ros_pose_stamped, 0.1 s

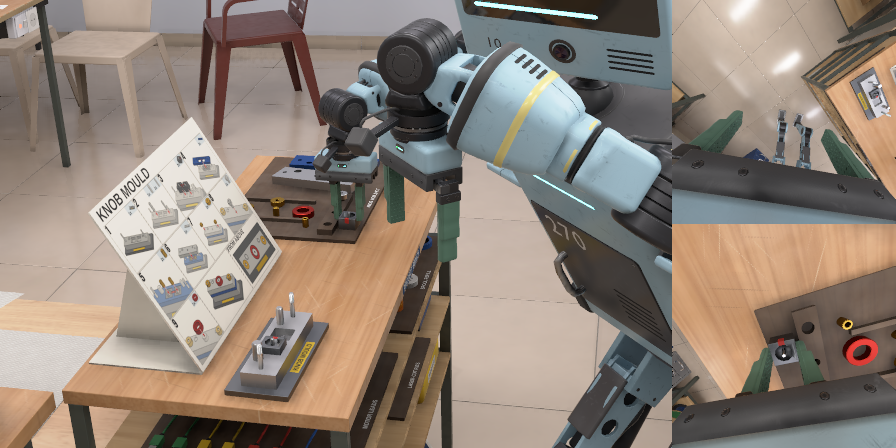R 250 -552 37, 0 1 -100, 73 -69 -1, 33. L 508 200 365, 0 0 -100, 0 -100 0, 110. Base. Camera 1074 1230 920, -37 -83 -42, -90 43 -5
right_pose: {position: {x: 0.2504, y: -0.5518, z: 0.0368}, orientation: {x: -0.918, y: -0.397, z: -0.001, w: 0.004}}
right_gripper: {position: 0.0335}
left_pose: {position: {x: 0.5077, y: 0.1999, z: 0.3653}, orientation: {x: 1.000, y: 0.001, z: 0.002, w: 0.002}}
left_gripper: {position: 0.1100}
base: {forward: 0.0000, left: 0.0000, turn_left: 0.000}

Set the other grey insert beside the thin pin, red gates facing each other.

right_pose: {position: {x: 0.2504, y: -0.5518, z: 0.0458}, orientation: {x: -0.918, y: -0.397, z: -0.001, w: 0.004}}
right_gripper: {position: 0.0005}
left_pose: {position: {x: 0.5077, y: 0.1999, z: 0.3652}, orientation: {x: 1.000, y: 0.001, z: 0.002, w: 0.002}}
base: {forward: -0.0001, left: -0.0001, turn_left: 0.000}
